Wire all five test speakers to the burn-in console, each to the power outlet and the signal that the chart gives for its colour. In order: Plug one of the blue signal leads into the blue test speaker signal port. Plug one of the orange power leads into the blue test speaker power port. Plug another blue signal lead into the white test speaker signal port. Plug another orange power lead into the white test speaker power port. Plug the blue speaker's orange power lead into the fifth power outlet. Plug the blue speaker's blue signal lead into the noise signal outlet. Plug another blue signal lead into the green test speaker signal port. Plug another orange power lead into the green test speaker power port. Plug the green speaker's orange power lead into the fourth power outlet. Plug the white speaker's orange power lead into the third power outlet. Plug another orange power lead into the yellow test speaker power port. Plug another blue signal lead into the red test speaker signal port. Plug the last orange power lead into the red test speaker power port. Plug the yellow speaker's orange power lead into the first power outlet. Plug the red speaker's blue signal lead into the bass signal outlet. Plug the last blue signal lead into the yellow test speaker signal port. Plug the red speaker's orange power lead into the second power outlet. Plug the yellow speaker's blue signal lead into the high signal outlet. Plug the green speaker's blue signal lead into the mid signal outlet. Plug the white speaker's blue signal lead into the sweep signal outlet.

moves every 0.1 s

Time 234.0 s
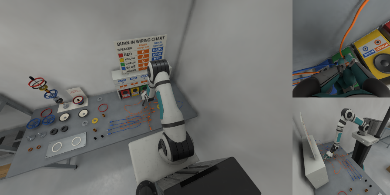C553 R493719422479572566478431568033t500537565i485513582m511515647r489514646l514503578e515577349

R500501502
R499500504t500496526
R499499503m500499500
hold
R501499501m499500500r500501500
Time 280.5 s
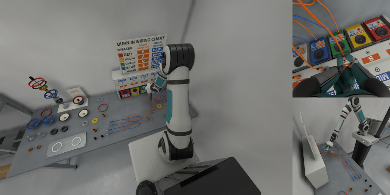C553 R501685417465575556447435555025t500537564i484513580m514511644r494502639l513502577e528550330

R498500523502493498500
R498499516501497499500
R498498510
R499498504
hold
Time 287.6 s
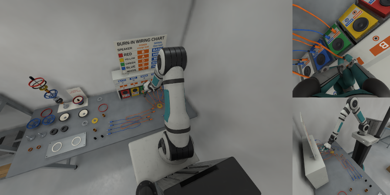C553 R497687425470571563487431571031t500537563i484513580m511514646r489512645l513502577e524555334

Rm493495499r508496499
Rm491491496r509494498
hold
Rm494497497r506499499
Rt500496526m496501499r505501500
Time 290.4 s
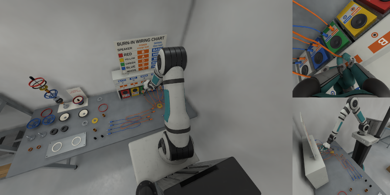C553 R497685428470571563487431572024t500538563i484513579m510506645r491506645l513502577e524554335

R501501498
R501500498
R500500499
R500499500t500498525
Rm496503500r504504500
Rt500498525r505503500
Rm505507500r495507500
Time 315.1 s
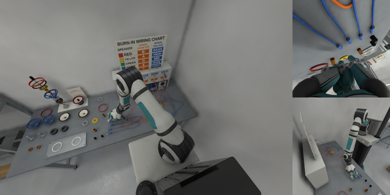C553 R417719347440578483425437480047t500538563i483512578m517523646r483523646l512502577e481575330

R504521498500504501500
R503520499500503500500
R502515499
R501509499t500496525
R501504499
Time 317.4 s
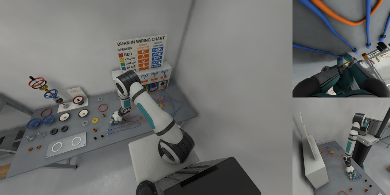C553 R418728347438577486424437483025t500537562i483512578m512507642r491507641l512501576e479582333

R503489499501501500500
R503481501501503500500
R506473507500508501500
R511470515500515501500
R518472523500523501500
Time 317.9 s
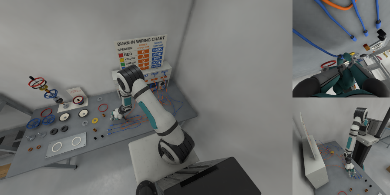C553 R421716352436577497423436495024t500537563i483512578m513504641r492506641l512501576e483573330

R523476530501529502500
R527483535501532501500
R529489537501534500500
R531495539501534499500
R532499540502534498500
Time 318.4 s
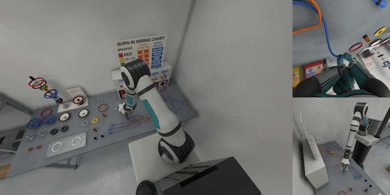C553 R436710373445577534434436538024t500537563i483512577m513504641r492506641l512501576e489565328

R531502540501534498500
R530503540501533499500
R528505541500532500500
R525508541499531500500
R518510539499526500500
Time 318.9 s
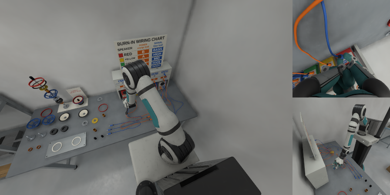C553 R451713395473578557465437569024t500537563i483512577m513504641r492506641l512501576e489568331

R511511535500520501500
R504510529500512501500
R499508523500506500500
R498505515
R499503509
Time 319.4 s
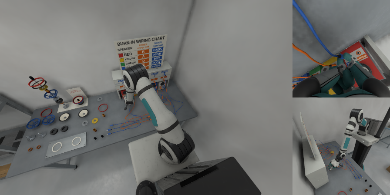C553 R452718408482578560477437574024t500537563i483512577m513504641r492506641l512501576e488576336

R500501504
hold
hold
hold
R499498503499504504500
R498497506498508507500
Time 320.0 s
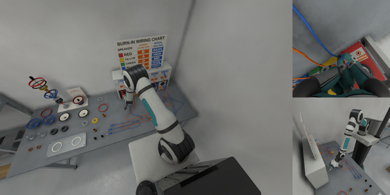C553 R451718409481578560480437575024t500537562i483512577m513504641r492506641l512501576e488577337

R497497509496509508500
R497498510496509508500
R498498509498506505500
R499498506
R499498505
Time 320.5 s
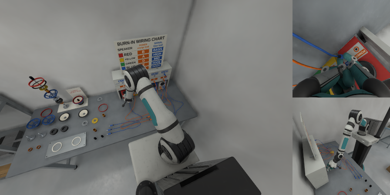C553 R449717414481578559495439579024t500537562i483512577m512503641r492506641l512501576e489578338

R499499505
R499498506
R499497507
R499497505
hold
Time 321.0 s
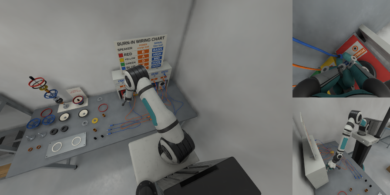C553 R449717416481579559495439579023t500537562i483512577m512501639r491503639l512501576e489579339

R500498502
hold
hold
hold
R500498503
R500498504
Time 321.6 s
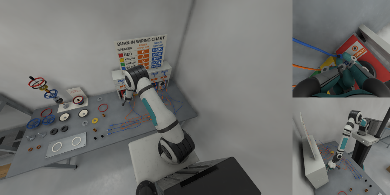C553 R448717416481579559495439579023t500537562i483512577m512501639r491503639l512501576e489579339

R499497505
R499497505
hold
hold
R500498501503500501500
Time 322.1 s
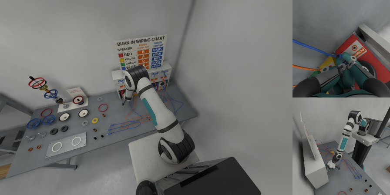C553 R448717417481579559495440580023t500537562i483512577m512499638r491501638l512501576e489579339

R501499498505501501500
R502500497509501502500
R502500497511500502500
R501499497508500502500
hold
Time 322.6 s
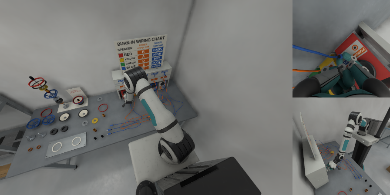C553 R449717416480570569498430571023t500537562i483512577m512500639r491503639l512501576e487581338

hold
hold
Rt500497524m504508500r496507500
Rm503508500
Rm502509500r497508500
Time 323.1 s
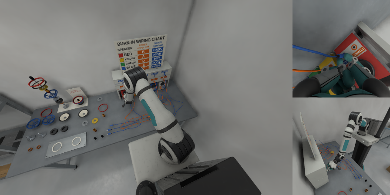C553 R449717416479569569498429570029t500538563i483512577m514506639r489508639l512501576e487581338

Rm505511504r494510503
Rm500507505r498507505
Rm495502503r502501503
Rt500496524m489499500r503498502
Rm486500500r502499502
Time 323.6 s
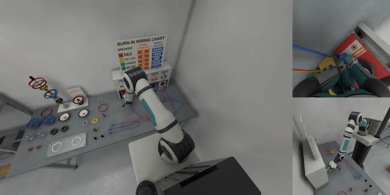C553 R449717416479569569498429570031t500538563i483512577m509511642r488514643l512501576e487581338

Rm488499499
Rm493499501
Rm501500503
Rm511501505
Rm519503505
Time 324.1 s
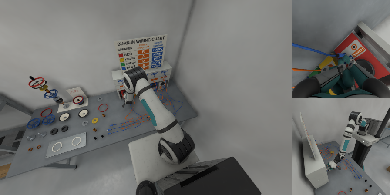C553 R449717416479569569498429570032t500538563i483512577m507513646r488515645l512501576e487581338

R501500499500498498500m518503503
R501499499500496496500m516499499
R501497499500493494500m509503499
R502497498500492493500t500496524m501507499
R503498495500492493500m491505499r500500501
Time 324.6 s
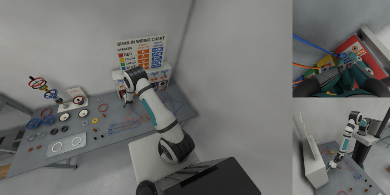C553 R449717416479571567484430569040t500538562i483512577m523515646r488515645l512501576e487580338

R504498492500494495500m488501500r501500501
R504500489500497497500m490498501
R505502487
R505503487
R505503488m498499500
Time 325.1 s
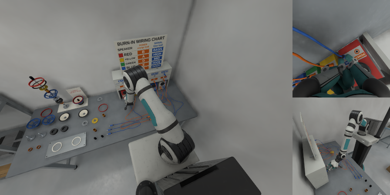C553 R451718410479572566478431569035t500538563i483512577m512515647r489515646l512501576e487578337

R504503491
R503503494
R502502497
hold
hold
R500499502500499500500
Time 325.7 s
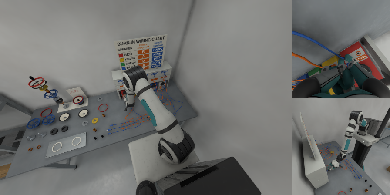C553 R451719408479572566478431569033t500538563i483512577m511515647r489515646l512501576e486579337

R499499504
R499499504
R499499504
hold
Rm500501500r501502501
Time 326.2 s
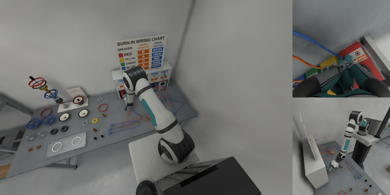C553 R450719410479572566478431569033t500539564i483512577m511514646r489513646l512501576e487580338

Rm499502500r502504502
Rm499504501r502505503
Rm493495499r508495499
Rm491491496r509493497
Rr511492495
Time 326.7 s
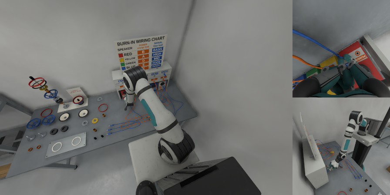C553 R450719410479572566478431568026t500538563i483512577m509510646r491509646l512501576e487579338

Rm495497498r508496497
Rm495501499r507500498
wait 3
R501499500
hold
hold
R500498502
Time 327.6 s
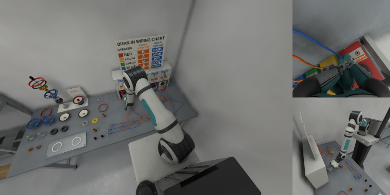C553 R450719410479572566478431569026t500538563i483512577m510509646r492509646l512501576e487579338

R500496505
R499495508
R498495510
R498495511r506504500
R497495512m495507502r506506501
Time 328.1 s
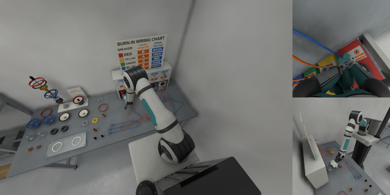C553 R450718413479573565477431569022t500539563i483512576m510503643r492503643l512501576e487579338

R497494512m496509503r505508502
R498495511r504509503
R498495510m497511504
Rm497513505r503512505
R498496509
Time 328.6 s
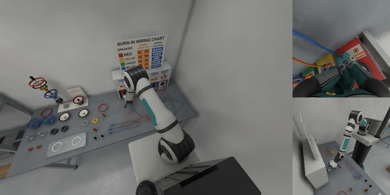C553 R449717415479573565477432569021t500538562i483512577m511500642r492500642l512501576e488579339

R498497509
R498498509
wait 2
R498498506
R499499503
R501500500
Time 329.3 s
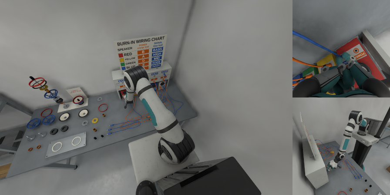C553 R449717414479573565477431569021t500538563i483512577m510502643r492501643l512501576e487579339

R502500497
R502500496
R502500496t500497524m496507502r504506502
Rt500498524m495504500r505503500
Rm495501499r506498498
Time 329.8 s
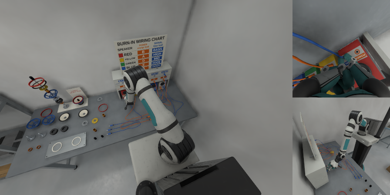C553 R450718411479572566478431569027t500538563i483512577m511510647r492510647l512501576e487579338

Rm494500498r508495496
Rr508494495
Rm505507500r495507500
Rr495507500
Rm504507500r496507500
Rt500496523m504507499r496507500
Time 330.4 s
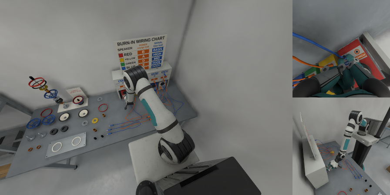C553 R450718412479572566478431569037t500539564i483512576m515516646r489514646l512501576e487579338

R501499499t500496523m504508500r496507500
Rm502506501r495508501
Rt500496524r496506501
Rt500497524
Rm499501500
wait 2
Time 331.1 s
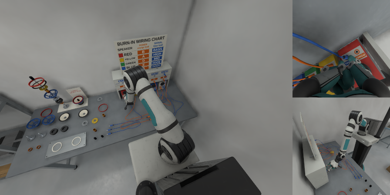C553 R450718411479572566478431569047t500539563i483512576m517523646r483523647l512501576e487579338

R502498498
R502497496
R503493493
R504488489
R508482483500501500500
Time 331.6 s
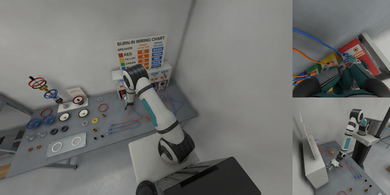C553 R452715408479572566478431569047t500538563i483512576m517523646r483523647l512501576e488576336

R512480476499503500500
R518481470499509501500
R524484465498516502500
R531489463497523502500
R537493463497529502500
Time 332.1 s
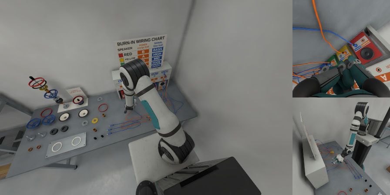C553 R464707391494574567499433574048t500539563i483512576m517523646r483523647l512501576e488564327

R540497463497533501500
R541499463497535500500
R540501463498536500500
R540503464498537500500
R539508466498539499500
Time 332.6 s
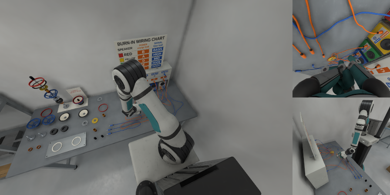C553 R486707372533577555546436562047t500538562i483512576m517523646r483523647l512501576e484560320

R536514469498541499500
R532518474497539499500
R527519479497535499500
R519515485498526499500
R512510491499517500500
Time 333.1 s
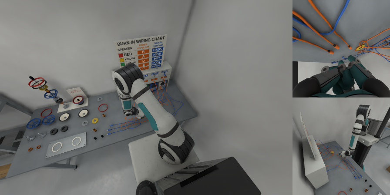C553 R500716359559577524572437528048t500539563i483512576m517523646r483523647l512501576e482568325

R506504495499509500500
hold
hold
hold
R501505499
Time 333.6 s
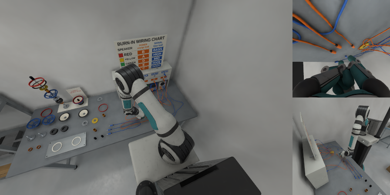C553 R501717359560578520573437525047t500538563i483512576m517523646r483523647l512501576e482569327

R499510498t500497524
R498517497
R497521497500500501500
R498520498
R500515499t500496524
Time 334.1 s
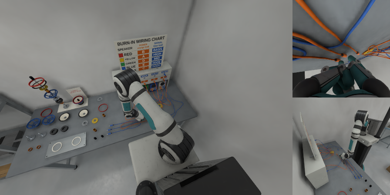C553 R499726358560578520574437525048t500539563i483512576m517523646r483523647l512501576e478577329

R501509499
R501505499
Rt500497524
hold
hold
Rm495493501r505493501
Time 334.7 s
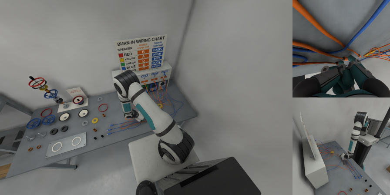C553 R499728358559578520574437525047t500538563i483512576m517523646r483523647l512501576e477580330

Rm493490497r508489496
Rm492489496r509488495
Rm491487493r510487493
Rt500496524m490488492r510487491
Rm489489491r511488490
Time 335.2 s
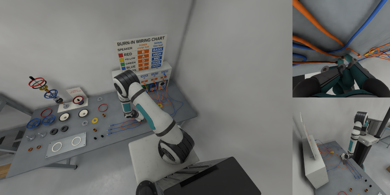C553 R499728358560578520574437525030t500538562i483512576m511511644r489511644l512501576e477580330

Rt500497524m489491492
Rm489494493r511493493
Rm489495495
Rr510495495
hold
Rr511495494
hold
R501499499
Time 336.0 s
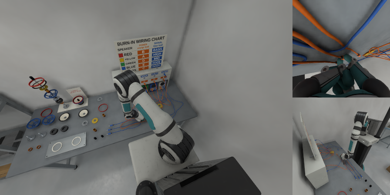C553 R499728358560578520574437525029t500539563i483512576m511510643r489509643l512501576e477580330

R501496500
R500488500500499500500
R498480501500496500500
R491472504501489501500
R484469508501481502500
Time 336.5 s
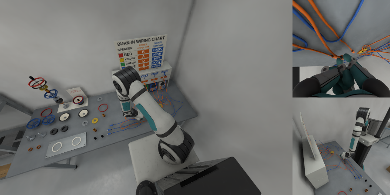C553 R496719359556578527571438533027t500539563i483512576m510507642r489507642l512501576e479572326

R474471514501473503500
R467477519501467504500
R462484524501465504500
R459491526501465503500
R457497528501466502500
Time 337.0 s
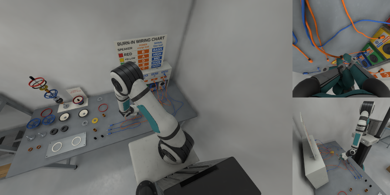C553 R476710372526580554543440568026t500538562i483512576m510507642r489507642l512501576e482562319

R456500529501467502500
R456501530501468502500
R458502531501468501500
R461504533502470500500
R465507535502473500500
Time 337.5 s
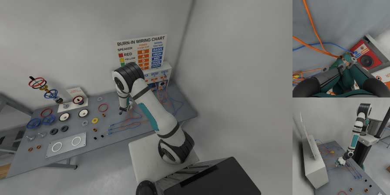C553 R452712389493579561500439579027t500539563i483512576m510507642r489507642l512501576e483566324

R471511536502478499500
R478512535502483499500
R485511530502489499500
R491509524501495500500
R496506516
